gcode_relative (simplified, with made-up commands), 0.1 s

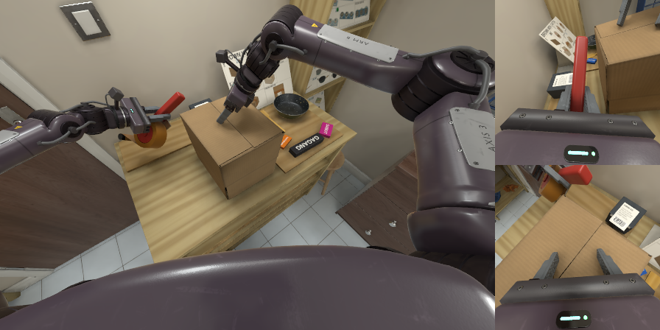R 590 25 1064, 17 54 -82, 95 -30 0, 74. L 648 244 1028, 57 -72 -40, -82 -45 -35, 22. Base. Head -6 56. Camera 126 -5 1426, 55 -6 -83, -10 -99 0

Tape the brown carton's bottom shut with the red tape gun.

T1 G91 G1 X0.0 Y0.0 Z0.0 A0.0 B0.0 C0.0 S74.8
T2 G91 G1 X-12.9 Y-8.8 Z16.6 A-3.4 B-1.7 C-1.1 S0.0
